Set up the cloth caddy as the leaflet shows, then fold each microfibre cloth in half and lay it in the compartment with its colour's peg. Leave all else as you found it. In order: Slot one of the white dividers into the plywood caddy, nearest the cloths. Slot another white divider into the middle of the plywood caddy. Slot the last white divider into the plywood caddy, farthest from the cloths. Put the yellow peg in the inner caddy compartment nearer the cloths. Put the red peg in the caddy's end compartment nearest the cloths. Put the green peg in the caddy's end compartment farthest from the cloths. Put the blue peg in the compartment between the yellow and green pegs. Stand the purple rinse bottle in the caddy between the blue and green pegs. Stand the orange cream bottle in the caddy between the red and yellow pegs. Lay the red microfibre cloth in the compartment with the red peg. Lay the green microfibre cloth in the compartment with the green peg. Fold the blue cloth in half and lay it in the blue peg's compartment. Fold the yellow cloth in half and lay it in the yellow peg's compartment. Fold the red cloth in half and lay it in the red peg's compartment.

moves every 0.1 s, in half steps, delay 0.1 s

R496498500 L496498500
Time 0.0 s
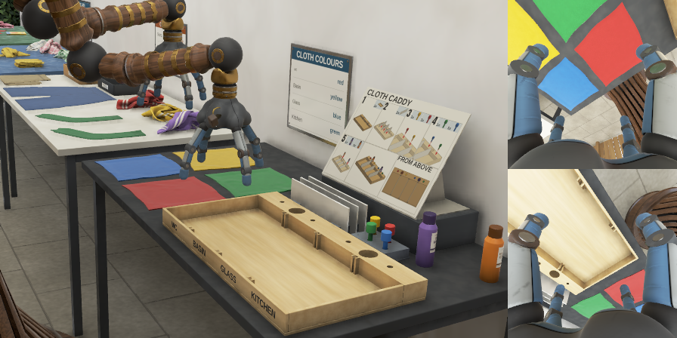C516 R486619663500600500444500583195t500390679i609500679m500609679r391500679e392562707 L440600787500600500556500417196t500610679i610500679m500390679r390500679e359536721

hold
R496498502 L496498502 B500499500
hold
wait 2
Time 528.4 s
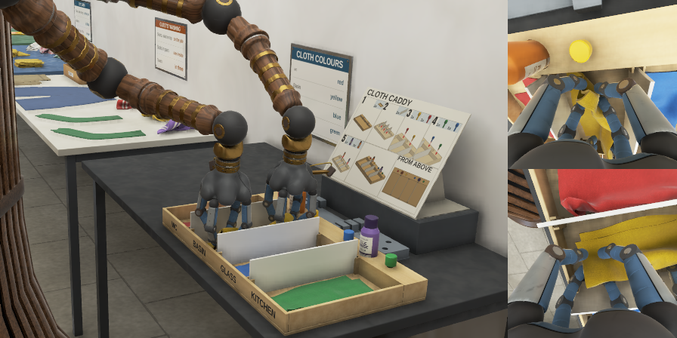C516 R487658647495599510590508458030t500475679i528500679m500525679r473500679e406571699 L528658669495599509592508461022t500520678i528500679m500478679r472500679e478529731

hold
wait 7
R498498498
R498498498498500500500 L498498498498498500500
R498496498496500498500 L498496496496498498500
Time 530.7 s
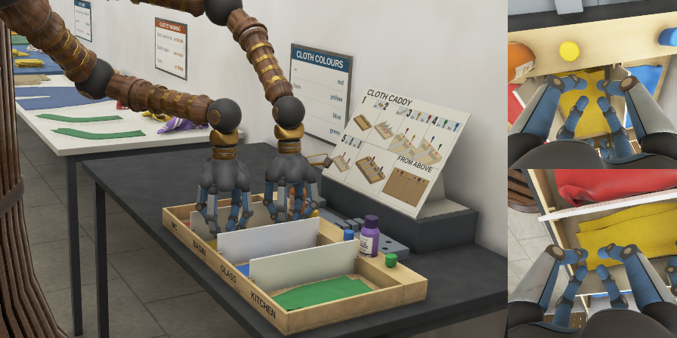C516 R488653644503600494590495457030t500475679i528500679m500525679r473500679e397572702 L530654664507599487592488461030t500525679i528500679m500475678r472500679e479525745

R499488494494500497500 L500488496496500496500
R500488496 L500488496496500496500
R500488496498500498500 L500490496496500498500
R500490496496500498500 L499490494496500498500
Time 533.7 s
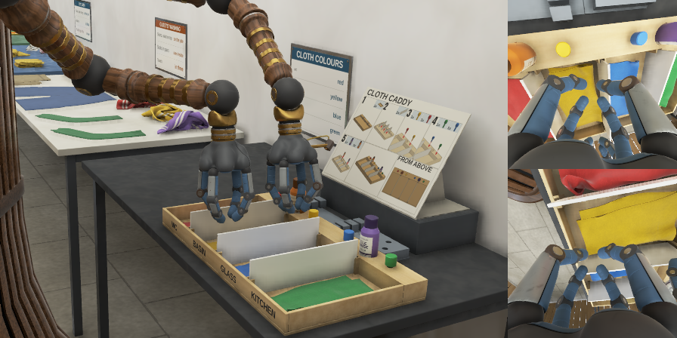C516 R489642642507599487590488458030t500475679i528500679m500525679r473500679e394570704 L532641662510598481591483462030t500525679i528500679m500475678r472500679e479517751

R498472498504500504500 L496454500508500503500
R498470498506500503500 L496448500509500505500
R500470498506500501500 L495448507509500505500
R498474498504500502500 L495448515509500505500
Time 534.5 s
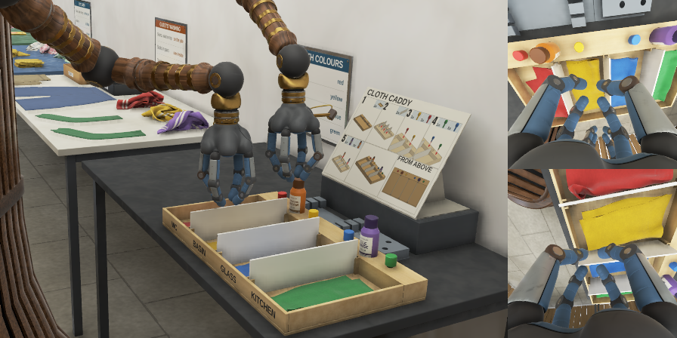C516 R489631642503600493590494458030t500475679i528500679m500525679r473500679e401564706 L531621668505599491592492461030t500525679i528500679m500475678r472500679e479502753

R498482496504500504500 L493456527507500505500
R498482498506500503500 L493456527507500505500
R498484498506500501500 L494460525506500503500
R498486496504500502500e520486500 L496466522506502503500
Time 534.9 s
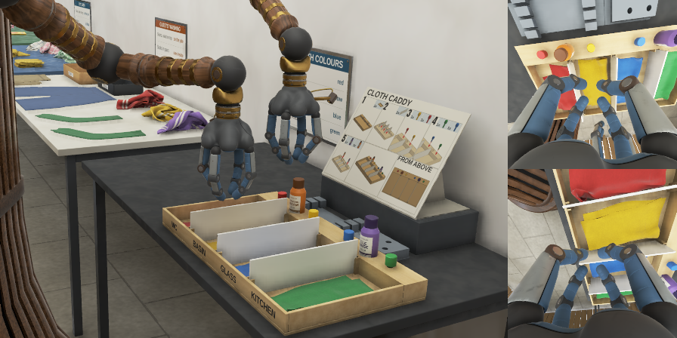C516 R489627642501600497590497457030t500475679i528500679m500525679r473500679e404562706 L530613674503600495592496461030t500525679i528500679m500475678r472500679e478495757

R498490498 L495476515
R498494498 L497484506502500502500
hold
hold
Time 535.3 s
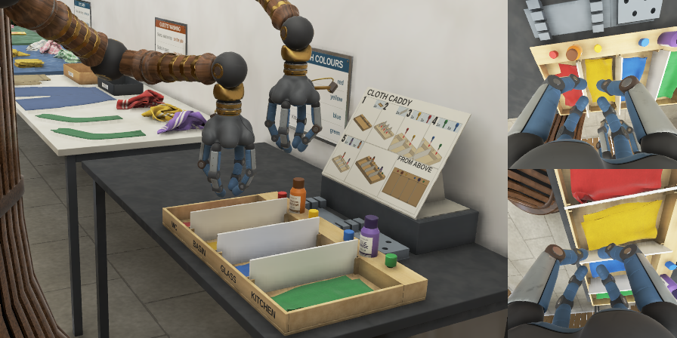C516 R489625643500600499590499457030t500475679i528500679m500525679r473500679e406560706 L529606679501600499592499460030t500525679i528500679m500475678r472500679e477491759

hold
hold
hold
B496507499
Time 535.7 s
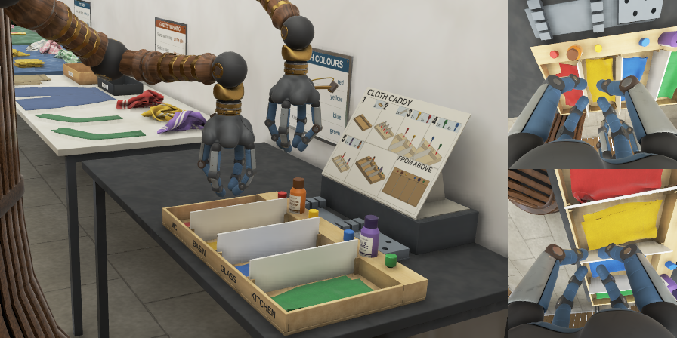C516 R489625642500600499590499457030t500475679i528500679m500525679r473500679e406560706 L529606679500600499592499460030t500525679i528500679m500475678r472500679e477491758

B489519498
R496496504500500500500 B481532496
R493494511 B475541496
B472547496
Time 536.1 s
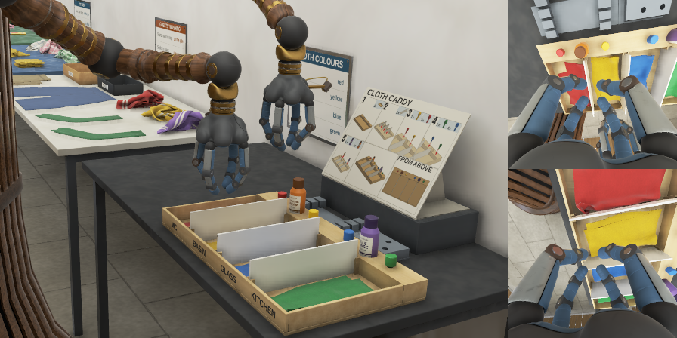C516 R484625650500600500590500457030t500475679i528500679m500525679r473500679e402560714 L524606686500600500591500459030t500525679i528500679m500475678r472500679e473490765

B472548496
L500500498 B474545495
B479537495
B485525497
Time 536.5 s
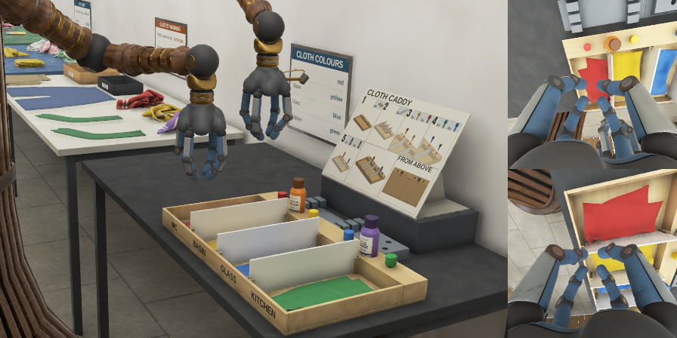C516 R471624670500600499590499456030t500475679i528500679m500525679r473500679e390560734 L512606705500600499591499458030t500525679i528500679m500475678r472500679e462491785

B493512499
hold
L499500492502500500500
hold
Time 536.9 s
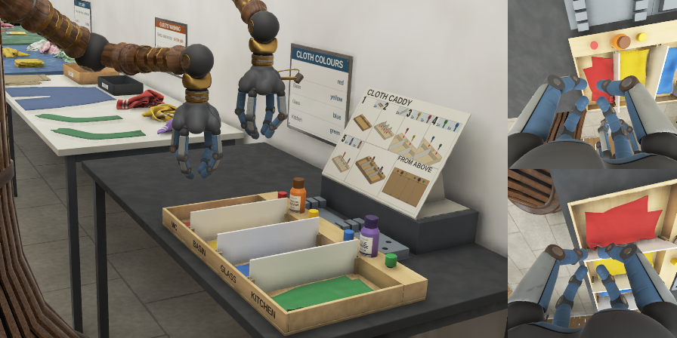C516 R468625674500600499589500455030t500475679i528500679m500525679r473500679e387560740 L509606710500600499591499458030t500525679i528500679m500475678r472500679e459491790

hold
hold
hold
hold
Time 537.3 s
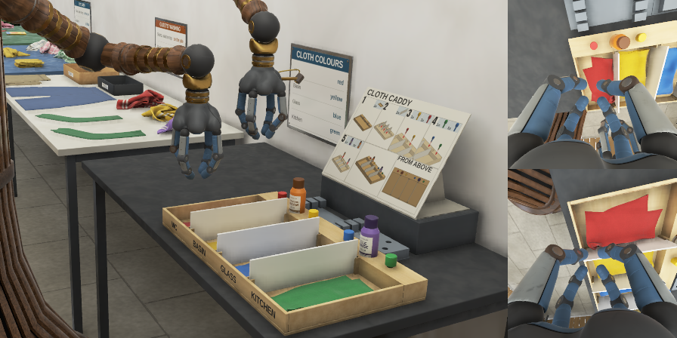C516 R468625675500600499589499455030t500475679i528500679m500525679r473500679e387560741 L509606710500600500591499458030t500525679i528500679m500475678r472500679e459490791

hold
hold
Rt500498500i503500500m500503500r497500500
Rt500492499i506500499m500506500r494500499
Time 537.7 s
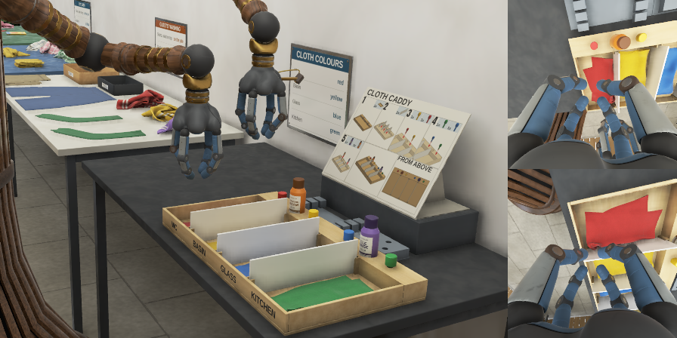C516 R468625675500600499589500455030t500475679i528500679m500525679r473500679e387560741 L509606710500600500591500458030t500525679i528500679m500475678r472500679e459491791

Ri512500504r487500504
Rt500491499i513500504m500506499r487500504
Rt500489501i513500504m500506500r487500504
Ri513500503m500506499r487500503
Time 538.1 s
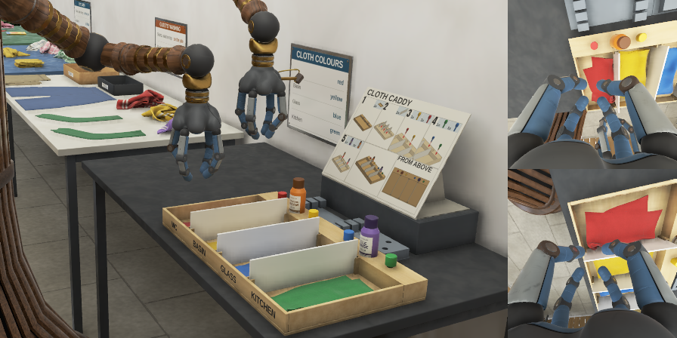C516 R468625675500600499589500455045t500466678i540500682m500531678r460500682e387560741 L509606710500600499591499458030t500525679i528500679m500475678r472500679e459491791

Rt500494501i513500503m500507500r487500503
Ri514500502m500507500r487500502
Ri514500502m500507501r486500502
Ri514500501r486500501
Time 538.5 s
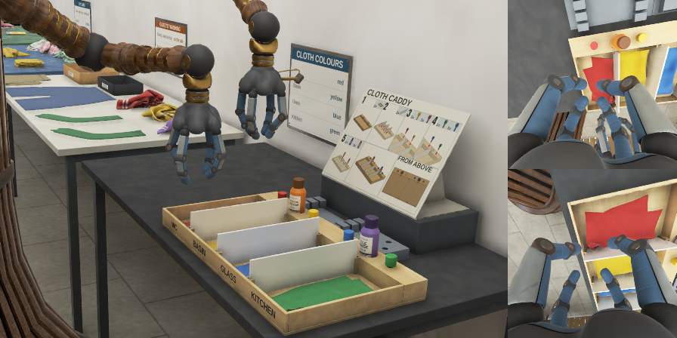C516 R468625675500600499589500455061t500458679i555500685m500539678r446500685e387560741 L509606710500600500591500458030t500525679i528500679m500475678r472500679e459491791

Ri514500501r486500501
Ri514500500r486500500
Ri514500500r486500500
Ri514500499r486500499
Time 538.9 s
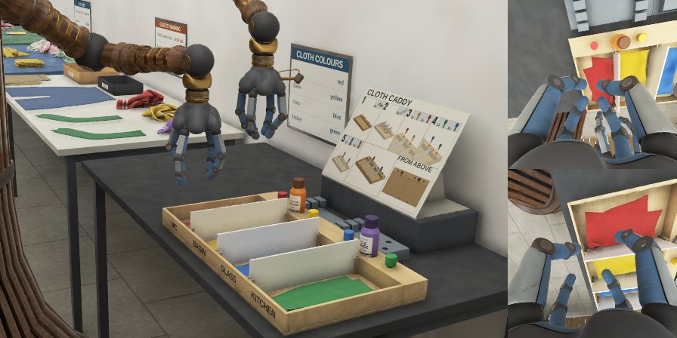C516 R468625675500600499589500455064t500458679i571500686m500542679r429500686e387560741 L509606710500600500591500458030t500525679i528500679m500475678r472500679e459491791

Ri514500499r486500499
R498498500i514500498r486500498
Ri514500498r486500498
Ri514500497r486500497
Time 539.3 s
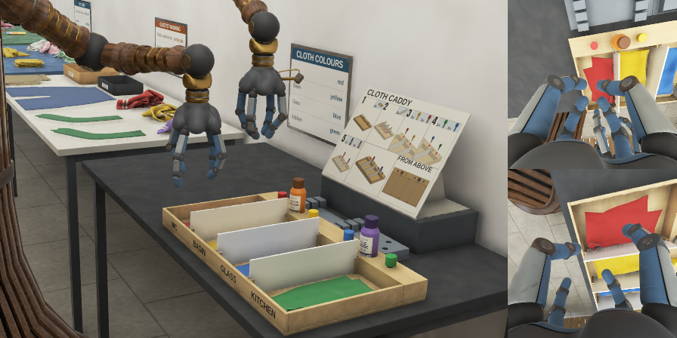C516 R468625675500600499589500455064t500458679i588500685m500542679r413500685e386560741 L509606710500600500591500458030t500525679i528500679m500475678r472500679e459491791

R496500498i514500496r486500497
Ri512500496r486500496
Ri511500496r486500496
Ri508500497r487500495
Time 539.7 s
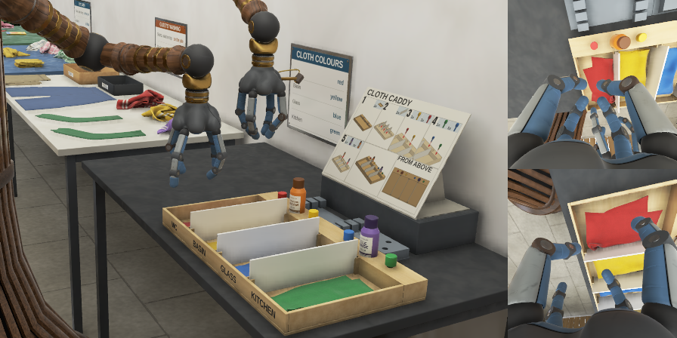C516 R468625675500600499589500455064t500458679i602500682m500542679r398500682e386560741 L509606710500600500591500458030t500525679i528500679m500475678r472500679e459491791

Rr487500495
Rr489500495
Rr490500495
Rr492500495
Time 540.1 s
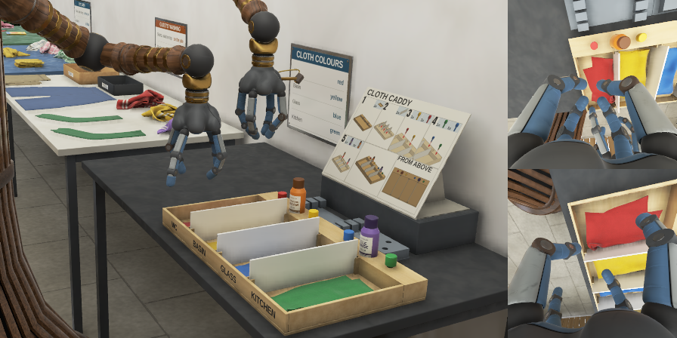C516 R468625675500600499589500455064t500458679i609500679m500542679r381500676e386560741 L509606710500600500591500458030t500525679i528500679m500475678r472500679e459491791

Rr493500495
Rr492500495
Rr491500494
Rr491500494
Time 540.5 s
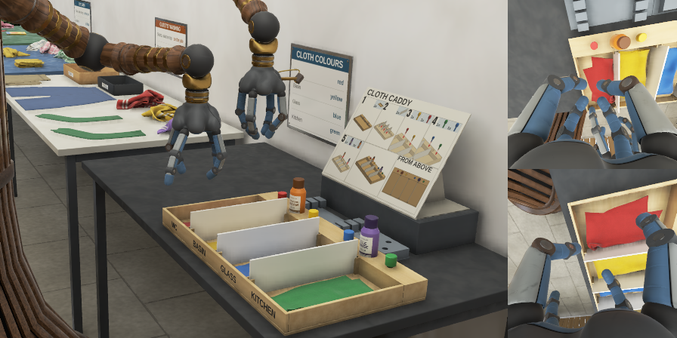C516 R468625675500600499589500455064t500458679i610500679m500542679r374500671e386560741 L509606710500600500591500458030t500525679i528500679m500475678r472500679e459491791

Rr492500494
Rr492500494
R500500498500496500500r494500495
R502504498500492500500
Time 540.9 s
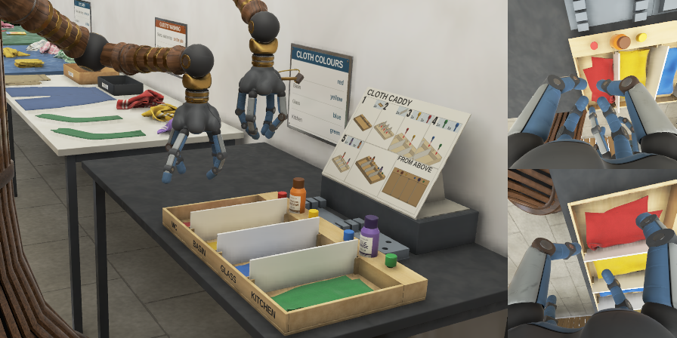C516 R468625675500600499590500455064t500458679i610500679m500542679r363500663e386560741 L509606710500600500591500458030t500525679i528500679m500475678r472500679e459491791

R504506498500486500500
R508508495500480502500
R510512495500478502500
R510514495502476502500
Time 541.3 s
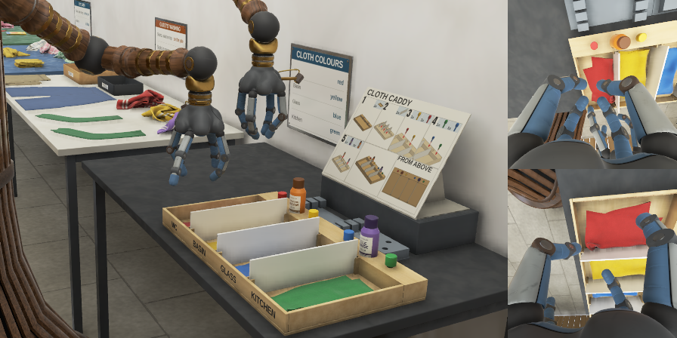C516 R470627675499600499594501467064t500458679i610500679m500542679r360500661e387562739 L509606710500600500591500458030t500525679i528500679m500475678r472500679e459491791

R508514495502474500500
R508514497500474500500
R510514497500474502500
R510512497500474502500
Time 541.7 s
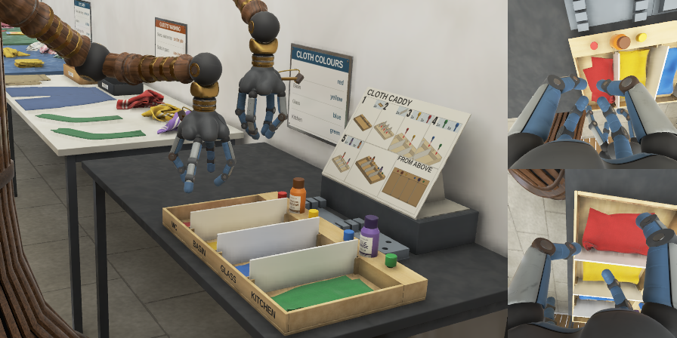C516 R472630674498600499599502484064t500458679i610500679m500542679r360500661e388566736 L509606710500600500591500458030t500525679i528500679m500475678r472500679e459491791

R510514495500474500500e513510485
R510514495502476500500
R510512495502476502500
R508512495500474502500
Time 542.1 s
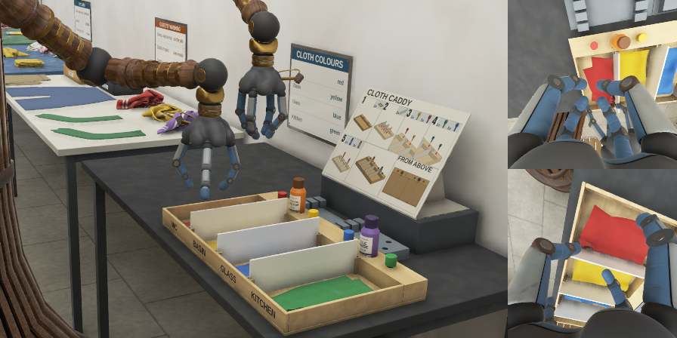C516 R475633674497600499600503504064t500458679i610500679m500542679r360500661e390569733 L509606710500600500591500458030t500525679i528500679m500475678r472500679e459490791

R508514497500474500500
R508514497500474500500
R506514495502474500500
R506514495502474502500
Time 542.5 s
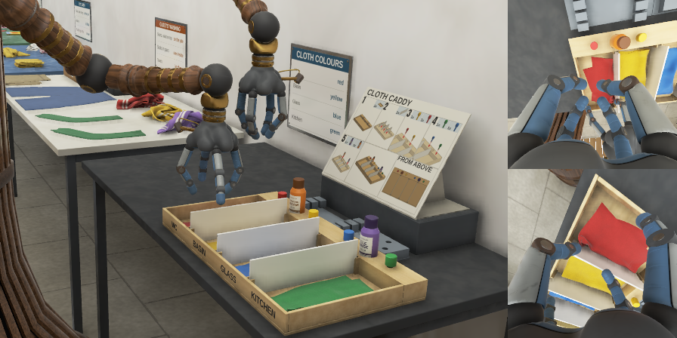C516 R477636673496600498597504525064t500458679i610500679m500542679r360500661e390573729 L509606710500600500591500458030t500525679i528500679m500475678r472500679e459490791

R506516497500476502500
R506520497500480500500
R506528495500488500500e507508489
R506534497
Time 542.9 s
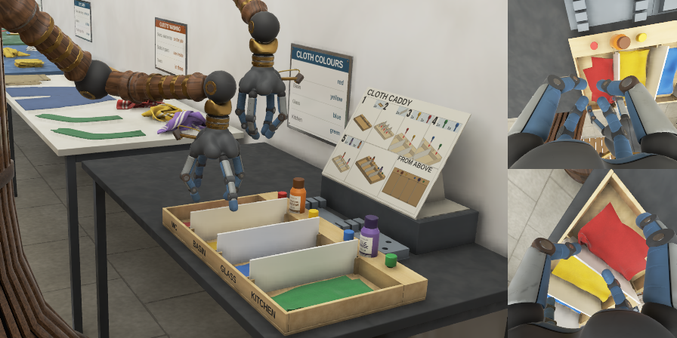C516 R479641673495600498590506543064t500458679i610500679m500542679r360500661e391577726 L509606710500600500591500458030t500525679i528500679m500475678r472500679e459490791

R502536500
R500536498
R498538498
R498536496
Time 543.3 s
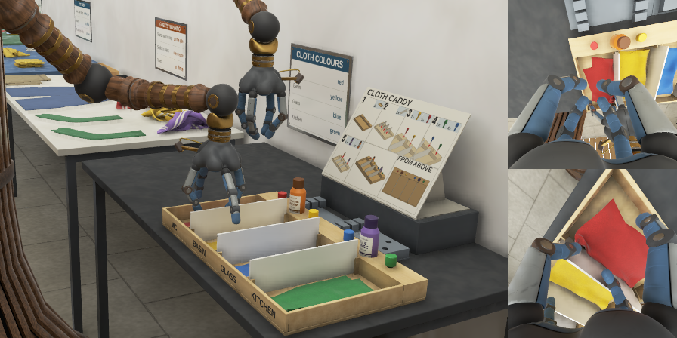C516 R480650673495600497590506544064t500458679i610500679m500542679r360500661e391579724 L509606710500600500591500458030t500525679i528500679m500475678r472500679e459491791

R498532498
R496526498e504504496
R496516498
R498506498
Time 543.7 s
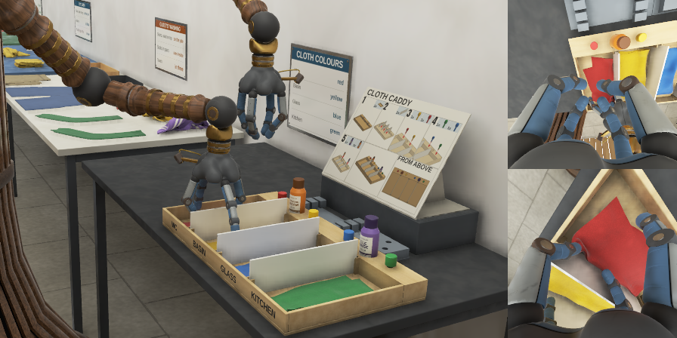C516 R480656673495600498590506544064t500458679i610500679m500542679r360500661e390581722 L509606710500600500591500458030t500525679i528500679m500475678r472500679e459491791

R498502498
hold
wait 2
R498500498
R498502498
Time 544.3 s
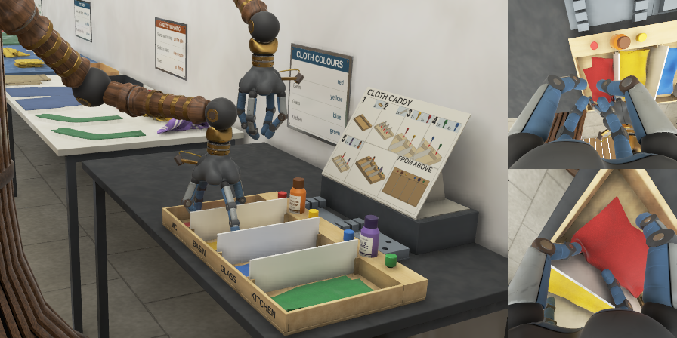C516 R480658673495600498590506544064t500458679i610500679m500542679r360500661e390582722 L509606710500600500591500458030t500525679i528500679m500475678r472500679e459491791

R498504498
R500504498
R500506500
R498506500
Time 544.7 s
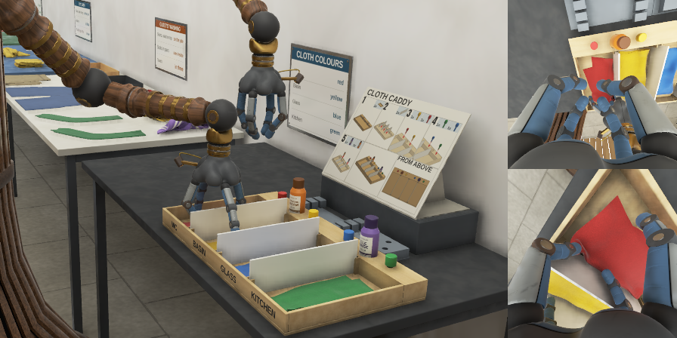C516 R480659673495600498590506544064t500458679i610500679m500542679r360500661e390582722 L509606710500600500591500458030t500525679i528500679m500475678r472500679e459491791

R498506498
R498506498502500498500
R498506500
R498506500
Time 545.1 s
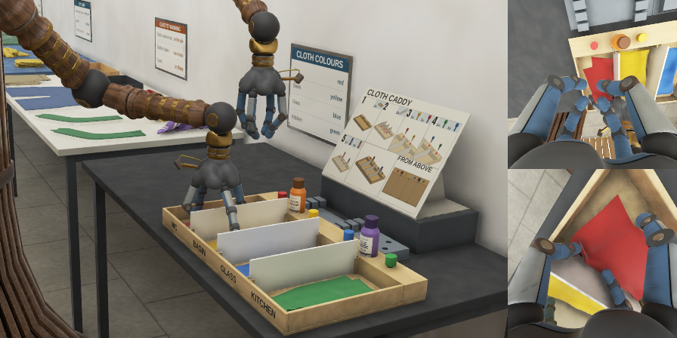C516 R480660673496600498590505544064t500458679i610500679m500542679r360500661e390582721 L509606710500600500591500458030t500525679i528500679m500475678r472500679e459491791

R500506498
R500506498
R498506500
R498506498
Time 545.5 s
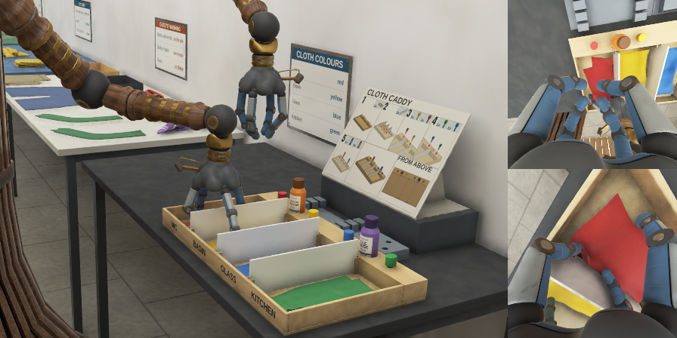C516 R480662673496600498590505544064t500458679i610500679m500542679r360500661e390583721 L509606710500600500591500458030t500525679i528500679m500475678r472500679e459491791

R498504498
R498504498
hold
hold
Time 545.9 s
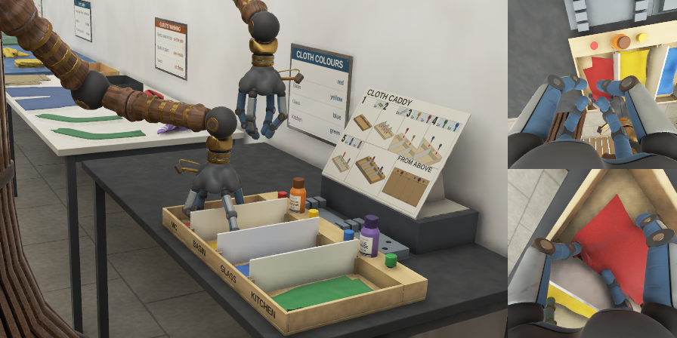C516 R480663673496600498590505544064t500458679i610500679m500542679r360500661e390583720 L509606710500600500591500458030t500525679i528500679m500475678r472500679e459491791

hold
hold
hold
hold
hold
hold
R498500498
R498502498
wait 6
Rt500509501m500494501
hold
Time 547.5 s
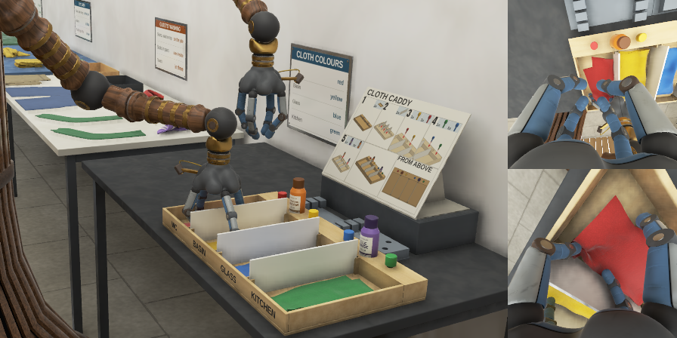C516 R480664673496600498590505544064t500458679i610500679m500542679r360500661e389584720 L509606710500600500591500458030t500525679i528500679m500475678r472500679e459491791

Rt500510501
Rt500509499m500494500
Rm500493500
Rm500493500
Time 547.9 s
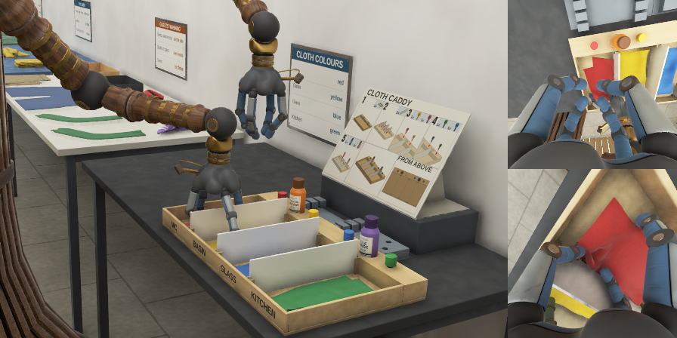C516 R480664673496600498590505544048t500469680i610500679m500536680r360500661e390584720 L509606710500600500591500458030t500525679i528500679m500475678r472500679e459491791

Rm500493499
hold
hold
hold
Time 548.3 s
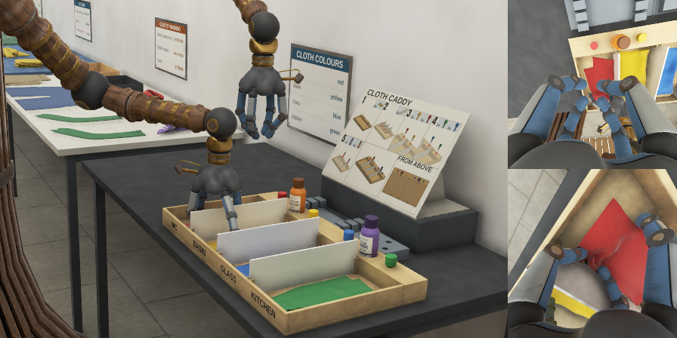C516 R480664673496600498590505544037t500473679i610500679m500529680r360500661e390584720 L509606710500600500591500458030t500525679i528500679m500475678r472500679e459491791

Rt500507500m500494500
Rt500510499
Rt500510499m500494500
Rt500511498m500492498
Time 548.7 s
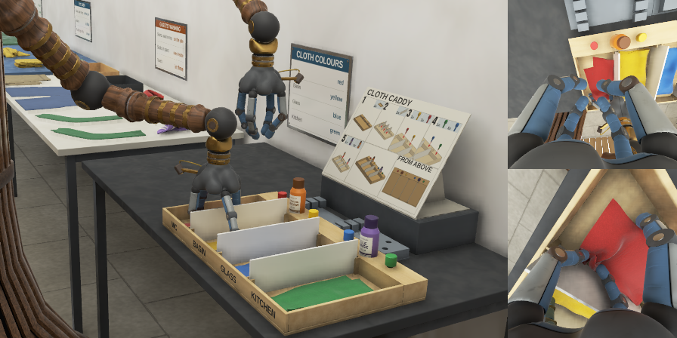C516 R480664673496600498590505544024t500480679i610500679m500524680r360500661e389584720 L509606710500600500591500458030t500525679i528500679m500475678r472500679e459491791

Rt500512497m500491497
Rt500513496m500491497
Rt500514494m500491497
Rt500512494m500491496
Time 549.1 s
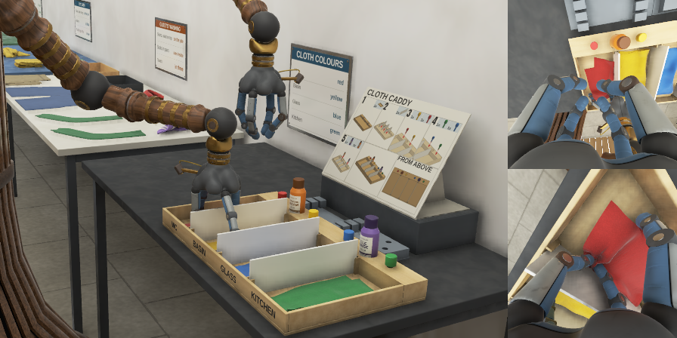C516 R480664673496600498590505544004t500493676i610500679m501516678r360500661e389584720 L509606710500600500591500458030t500525679i528500679m500475678r472500679e459491791

Rm499490495
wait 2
R498498500
R498494500
R498490500
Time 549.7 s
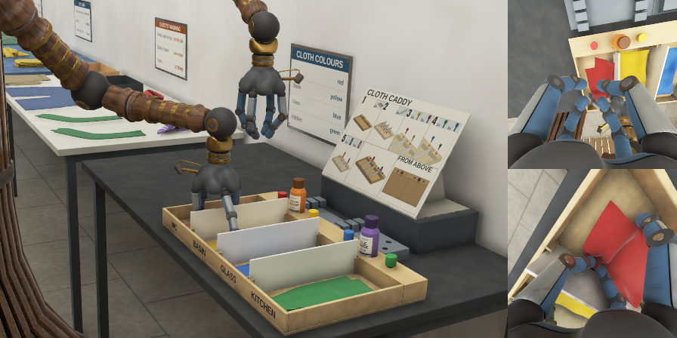C516 R480664673496600498590505544001t500496675i610500679m501516678r360500661e389584720 L509606710500600500591500458030t500525679i528500679m500475678r472500679e459491791

R498486498
R496482498
R496480500
R496478502
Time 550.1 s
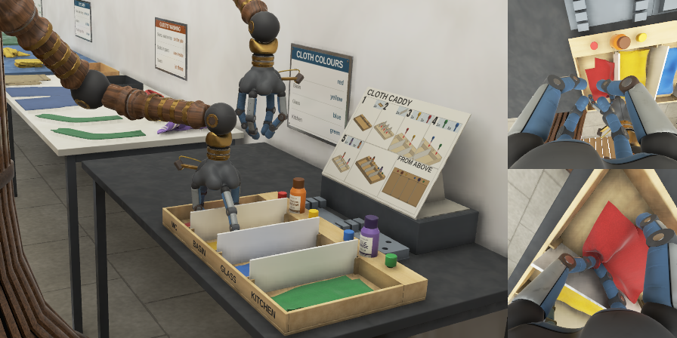C516 R480660673496600498590505544001t500496675i610500679m501516678r360500661e389583721 L509606710500600500591500458030t500525679i528500679m500475678r472500679e459491791

R498478500e511486505
R498480500
R496480502
R496480502
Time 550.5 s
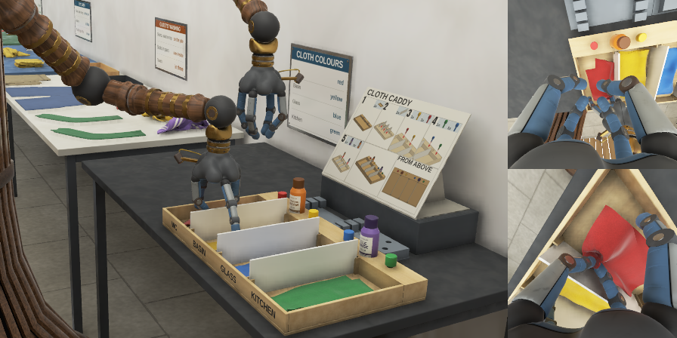C516 R480656674496600498590505544001t500496675i610500679m501516678r360500661e390581722 L509606710500600500591500458030t500525679i528500679m500475678r472500679e459490791

R496480504
R496480504
R496480504500500498500
R497480506
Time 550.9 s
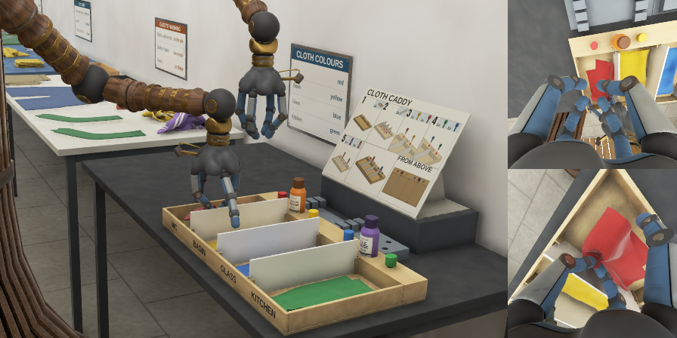C516 R480652675496600498590504544001t500496675i610500679m501516678r360500661e389580724 L509606710500600500591500458030t500525679i528500679m500475678r472500679e459490791

R497480506
R496480504502500498500
R494480505
R494480505
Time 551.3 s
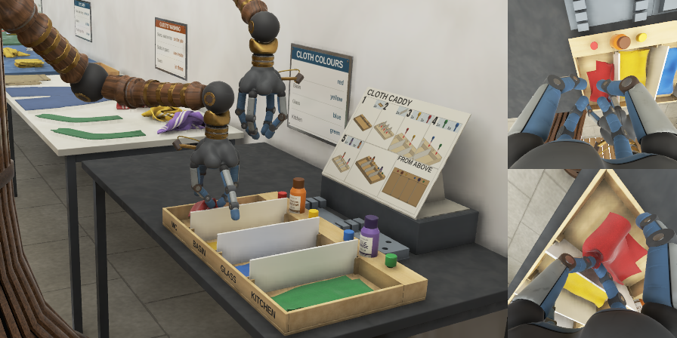C516 R479648677497600499590503544001t500496675i610500679m501516678r360500661e388579725 L509606710500600500591500458030t500525679i528500679m500475678r472500679e459490791

R496480504e507488509
R496482504
R497482506502500498500
R497480506
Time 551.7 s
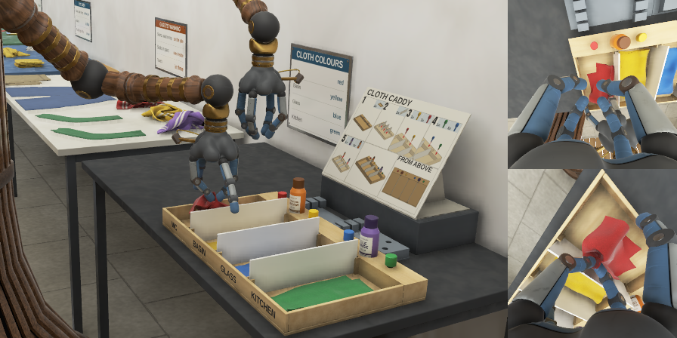C516 R479644678498600499590502544001t500496675i610500679m501516678r360500661e388577727 L509606710500600500591500458030t500525679i528500679m500475678r472500679e459491791

R495480507
R496480504
R496480504500502498500
R496482504
